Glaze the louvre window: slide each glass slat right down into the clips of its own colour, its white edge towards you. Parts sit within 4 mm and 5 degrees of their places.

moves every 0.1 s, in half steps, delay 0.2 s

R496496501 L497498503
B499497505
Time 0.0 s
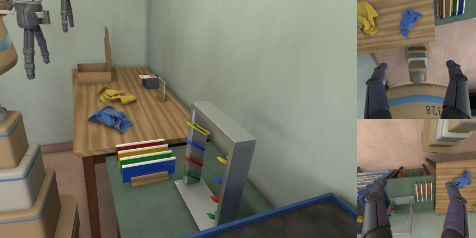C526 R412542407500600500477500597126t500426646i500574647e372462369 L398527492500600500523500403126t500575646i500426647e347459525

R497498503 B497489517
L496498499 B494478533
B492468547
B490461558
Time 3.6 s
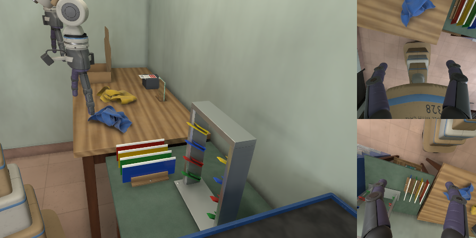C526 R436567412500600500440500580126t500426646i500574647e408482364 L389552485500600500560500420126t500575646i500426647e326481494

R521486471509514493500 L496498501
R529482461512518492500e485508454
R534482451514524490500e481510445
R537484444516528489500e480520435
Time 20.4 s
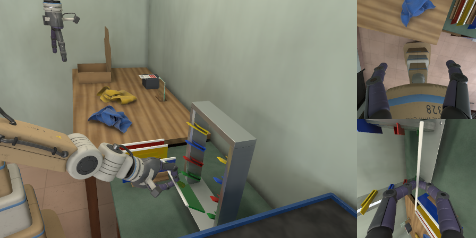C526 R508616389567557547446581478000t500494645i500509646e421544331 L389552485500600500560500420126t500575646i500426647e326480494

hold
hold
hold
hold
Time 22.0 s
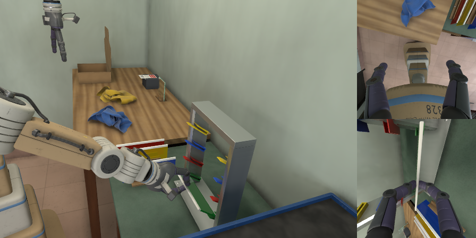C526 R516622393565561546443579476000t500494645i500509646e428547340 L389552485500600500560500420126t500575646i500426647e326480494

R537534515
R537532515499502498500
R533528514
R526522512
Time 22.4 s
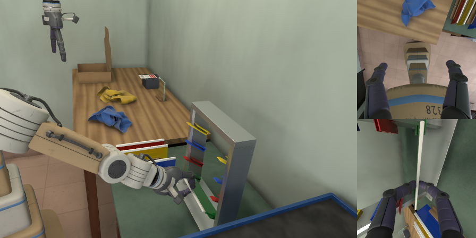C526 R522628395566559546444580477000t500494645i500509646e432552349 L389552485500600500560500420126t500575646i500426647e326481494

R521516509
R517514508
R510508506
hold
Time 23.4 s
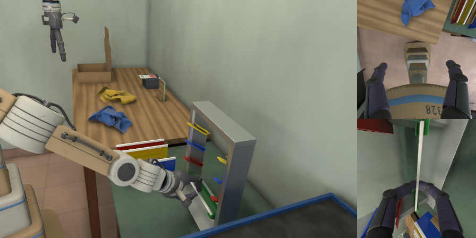C526 R526631397566559546445580477000t500495645i500509646e434557355 L389552484500600500560500420126t500575646i500426647e327481494

R491492498
hold
R494492500
hold
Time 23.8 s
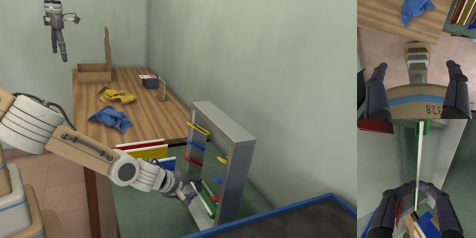C526 R526631396566559546444580477000t500494645i500509646e433555353 L390552485499600500560501420126t500575646i500426647e326481494

R494492500
Rt500521487i500468480
Rt500508497i500488495
Rt500499500i500501500
Rt500497500i500503500
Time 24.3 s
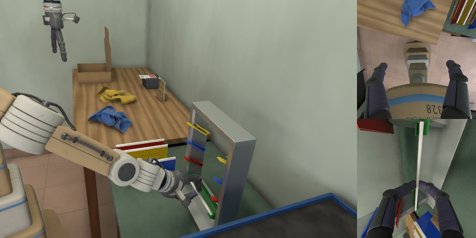C526 R525631396566559546444580477000t500494645i500509646e433555353 L389552485500600500560500420126t500575646i500426647e326480494

Rt500495499i500504499
Rt500492500i500505500
hold
Ri500502500
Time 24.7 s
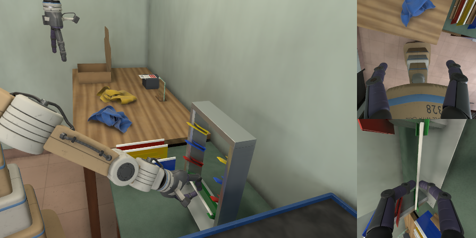C526 R525630396566559546445580477006t500490645i500513646e433555352 L389552485500600500560500420126t500575646i500426647e326480494

hold
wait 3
R494494500
R482484497
R469472492
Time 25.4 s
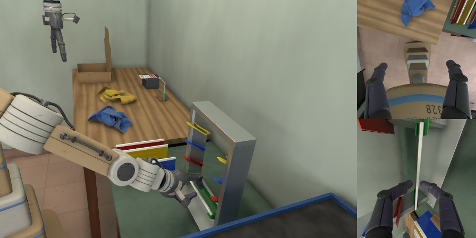C526 R525630396566559546444580477015t500484646i500515646e433555352 L389552485500600500560500420126t500575646i500426647e326480494

R449462495503506503500
R433458506505512509500
R434464524506520515500
R445478542509528518500
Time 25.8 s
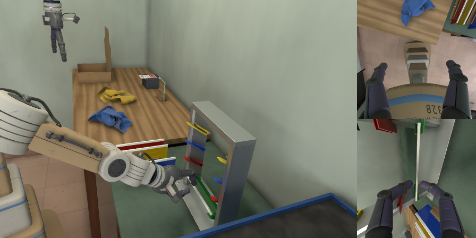C526 R517625395567560544442579480015t500484646i500515646e430550344 L389552485500600500560500420126t500575646i500426647e326480494

R456488550510530520500e513488517
R459490553510530520500e521486530
R462492552510530520500
R460494552510530520500
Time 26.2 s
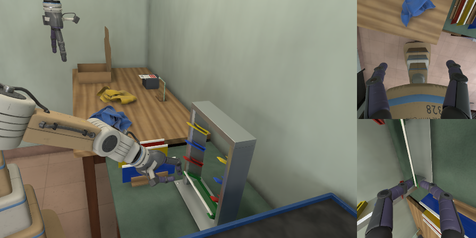C526 R505621405566567534429570500015t500484646i500515646e429544342 L389552485500600500560500420126t500575646i500426647e326480494

R460492552510532520500
R462492550508532521500
R462492552508532521500
R460492552510532520500
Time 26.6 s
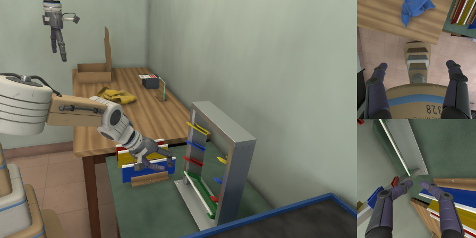C526 R498621414563573525422560519015t500484646i500515646e433543348 L389552485500600500560500420126t500575646i500426647e326480494

R462494552510532520500
R462494550510532522500
R462494550510532520500
R462494550508530521500
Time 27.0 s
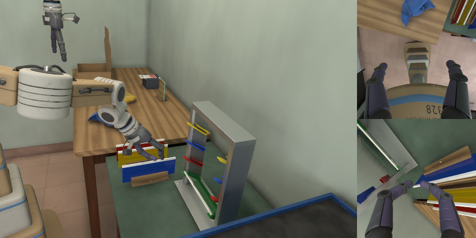C526 R489620426555582516422544544015t500484646i500515646e439542365 L389552485500600500560500420126t500575646i500426647e326480494

R460494550508530521500e509490572
R462492550510532520500
R464492549510532520500
R462494550510532520500e498492567
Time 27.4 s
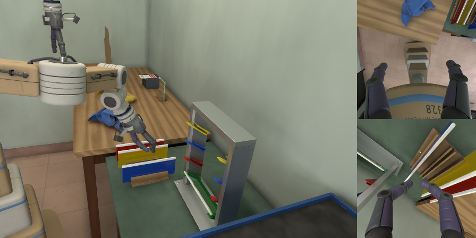C526 R481620436545589510429529564015t500484646i500515646e440541380 L389552485500600500560500420126t500575646i500426647e326481494

R461494548510530520500e495482566
R462492550510530520500e492478562
R464492549510530520500e492482560
R464492549510530520500e491486556
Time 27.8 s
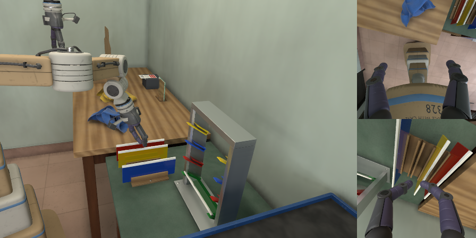C526 R473619447533594507442514580015t500484646i500515646e439538392 L389552485500600500560500420126t500575646i500426647e326481494

R467496540509526516500e489494544
R472494535508522512500 Le504502499
R478496525505516511500
R483498515502510508500e494496522
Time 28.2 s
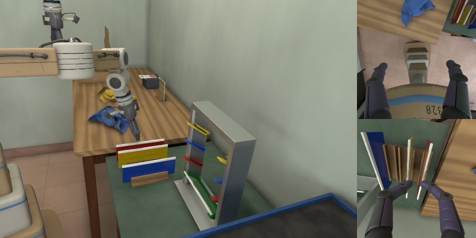C526 R467618455523597507456504590015t500484646i500515646e437535400 L389552485500600500560500420126t500575646i500426647e326480494

hold
hold
R496498499500500500500
hold
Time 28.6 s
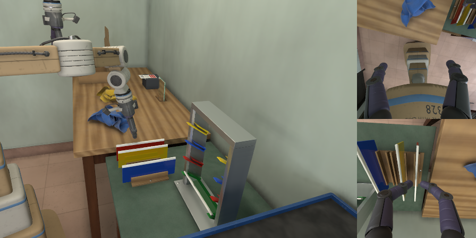C526 R465619458519598508462500593015t500484646i500515646e436535404 L389552485500600500560500420126t500575646i500426647e326480494

R496496501
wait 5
R498498499
hold
hold
hold
R505508503
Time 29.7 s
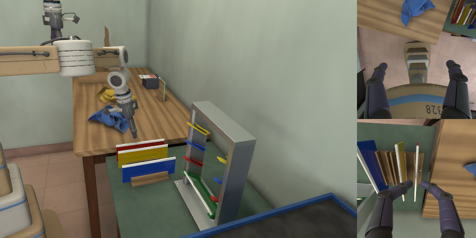C526 R465619458519598508462500593015t500484646i500515646e436535404 L389552485500600500560500420126t500575646i500426647e326480494

R514522505
R518532505
R521536507502500499500
R519536507
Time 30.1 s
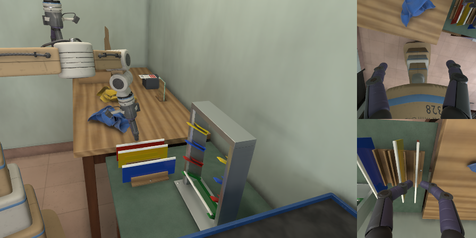C526 R467622458519598507462500593015t500484646i500515646e436537406 L389552485500600500560500420126t500575646i500426647e326480494

R514530505t500504500i500496500
R507522504
R505514503t500504500i500496500
R501506502t500504500i500496500
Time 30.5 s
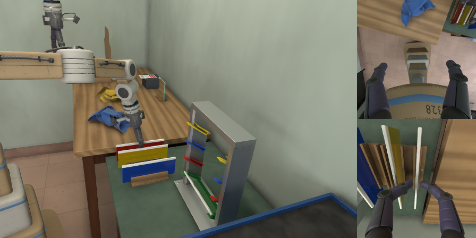C526 R472631460519598508462500593010t500487646i500513646e434543410 L389552485500600500560500420126t500575646i500426647e326480494

R498500499t500504500i500496500
Rt500504500i500496500
Rt500499500i500498500
Rt500510495i500485492
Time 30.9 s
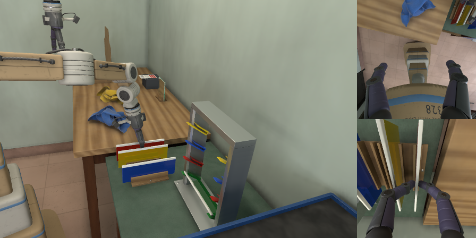C526 R472632460519598508462500593002t500491646i500510647e433544411 L389552485500600500560500420126t500575646i500426647e326480494

Rt500520488i500470481
Rt500529482i500461471
Rt500527483i500463473
hold
hold
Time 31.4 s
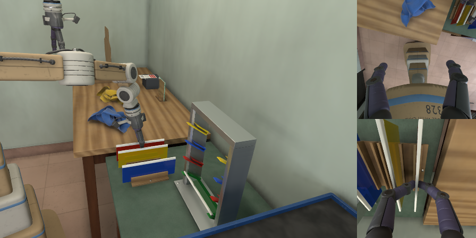C526 R472632460519598508462499593000t500493644i500508645e433544411 L389552485500600500560500420126t500575646i500426647e326480494

R496494499
hold
R496494499
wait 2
R496478499
R496456499
R496430499
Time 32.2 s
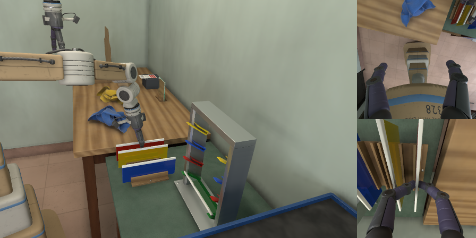C526 R472632460519598508462500593000t500493644i500508645e433544411 L389552485500600500560500420126t500575646i500426647e326480494

R495408497
R497396490497496497500e498428492
R501400481496492495500e496420485
R507422467495482489500e500436471
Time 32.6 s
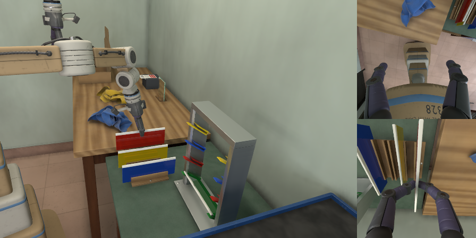C526 R472613460520598508461500592000t500493644i500508645e434532408 L389552485500600500560500420126t500575646i500426647e326480494

R513448455491474484500
R516472446490470480500
R516484446490470480500
R516488446491470482500
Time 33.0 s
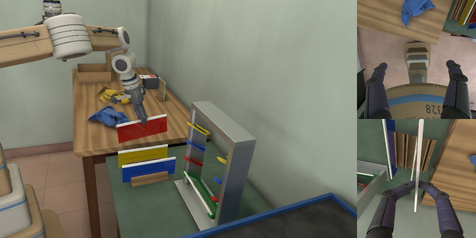C526 R476602451530595508447510584000t500493644i500508645e436521398 L389552485500600500560500420126t500575646i500426647e326480494

R515490448491470482500
R515490448490470480500
R515490448490470480500
R516488446490470480500
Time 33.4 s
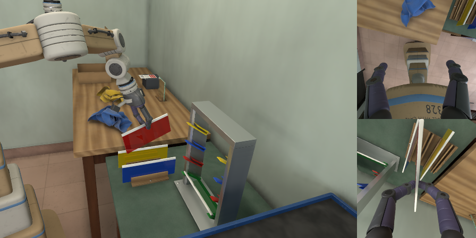C526 R480600440541591510432523569000t500493644i500508645e437520384 L389552485500600500560500420126t500575646i500426647e326480494

R516490446491472482500
R517490448491470482500
R519492447490470480500
R519492447492470479500
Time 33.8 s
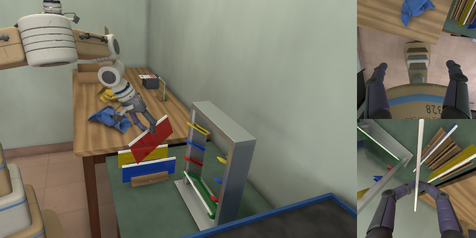C526 R485599428551585515422538550000t500493644i500508645e437521369 L389552485500600500560500420126t500575646i500426647e326480494

R519494447492470479500
R519494447492470479500e478538419
R519494447490470480500e472542421
R521494447490470480500
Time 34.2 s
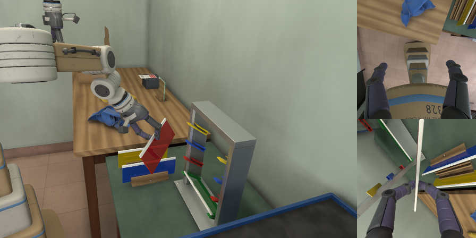C526 R490598417559578522420552530000t500493644i500508645e433526352 L389552485500600500560500420126t500575646i500426647e326480494

R522496450490470480500
R524498450492470479500
R523498448492470479500
R523496448490470480500
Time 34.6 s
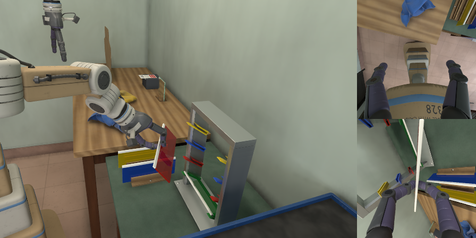C526 R495598407563571530423563511000t500493644i500508645e428532340 L389552485500600500560500420126t500575646i500426647e326480494

R525498448490470480500
R526500449490468480500
R526500451492470479500
R529504461493476481500
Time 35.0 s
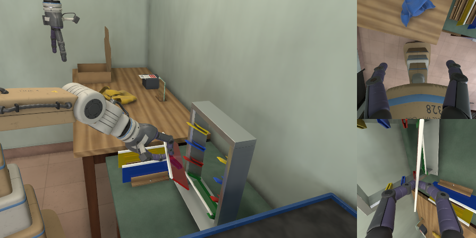C526 R502599395565564542434575489000t500493644i500508645e418540327 L389552485500600500560500420126t500575646i500426647e326480494

R529510476494482487500
R523510494496490493500
R516508504
hold
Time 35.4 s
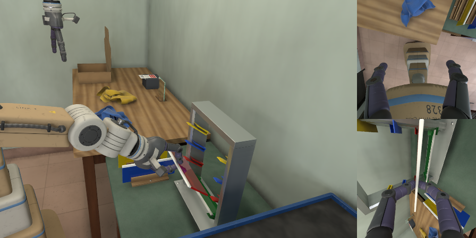C526 R509601390564559548444580477000t500493644i500508645e418541328 L389552485500600500560500420126t500575646i500426647e326480494

R499498502
hold
hold
hold
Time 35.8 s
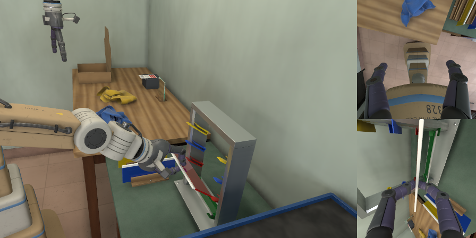C526 R510602390565559548444580477000t500493644i500508645e419541329 L389552485500600500560500420126t500575646i500426647e326480494

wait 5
R498494501
hold
hold
hold
R503500503501498498500
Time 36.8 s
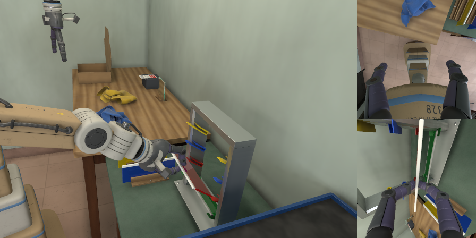C526 R510602390565559548444580477000t500493644i500508645e419541329 L389552485500600500560500420126t500575646i500426647e326480494

R507506504501498496500
R512508505
R514508506501500498500
R515510508
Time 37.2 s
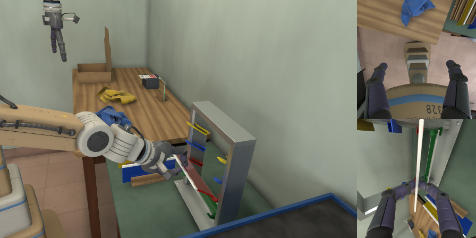C526 R512604391565558549446581477000t500493644i500508645e421540331 L389552485500600500560500420126t500575646i500426647e326480494

R515508508e519508524
R517508508e520512526
R516510506e521508525
R521516509501500498500
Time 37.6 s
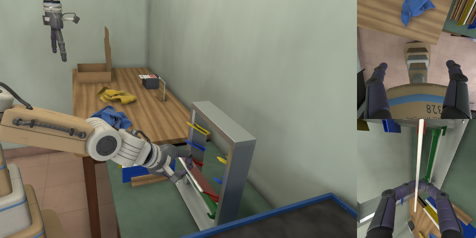C526 R516607393565558549446581477000t500493644i500508645e425542335 L389552485500600500560500420126t500575646i500426647e326481494

R532526512501502496500
R539532514
R539532514
R535526513499500498500
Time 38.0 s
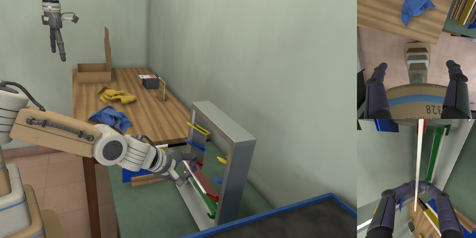C526 R521611395566556550447582478000t500493644i500508645e429544341 L389552485500600500560500420126t500575646i500426647e326481494

R528520511
R521514509
R517512508
R512508505
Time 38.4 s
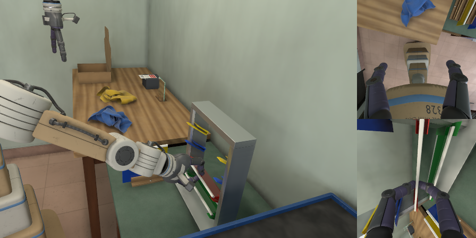C526 R526615397566556550448582478000t500493644i500508645e433547349 L389552485500600500560500420126t500575646i500426647e326481494

hold
hold
hold
R501500502
R496496501
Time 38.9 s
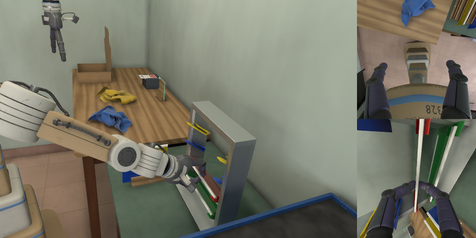C526 R527616397566555550448582478000t500493644i500508644e433548350 L389552484500600500560500420126t500575646i500426647e326481493

R494492500
R489490499
hold
hold
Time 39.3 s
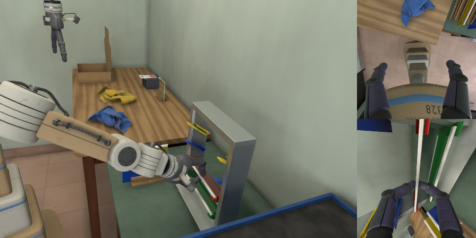C526 R527616397566556550448582478000t500493644i500508645e433547348 L390552485499600500560501420126t500575646i500426647e326481494

R492492500t500520489i500470482
Rt500507497i500489495
Rt500499500i500501500
Rt500497500i500503500
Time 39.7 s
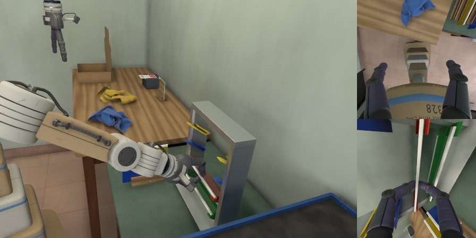C526 R527616397567556550448582478000t500493644i500508645e432546347 L389552485500600500560500420126t500575646i500426647e325480494

Rt500497499i500503499
hold
hold
Rt500499500i500501500
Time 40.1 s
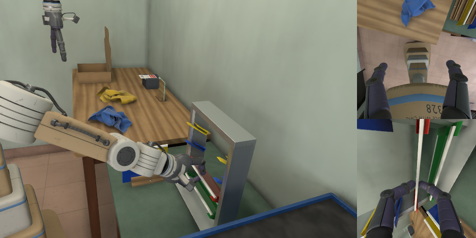C526 R526615397567555550448582478004t500490645i500511645e432546347 L389552485500600500560500420126t500575646i500426647e325480494

Rt500497501i500502501
Rt500496502i500503502
hold
Rt500498501
R494494500i500501500
R482484495t500499500
R468474490500502500500
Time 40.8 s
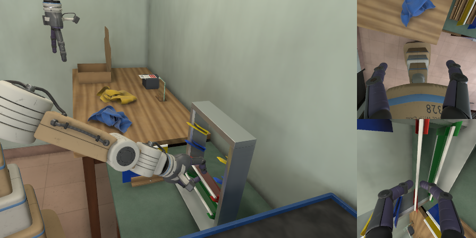C526 R526615397567556550448582478013t500485646i500515647e432546347 L389552485500600500560500420126t500575646i500426647e326481494

R449464487501508504500
R436462493505514509500
R439474506508520514500
R455490518509526518500
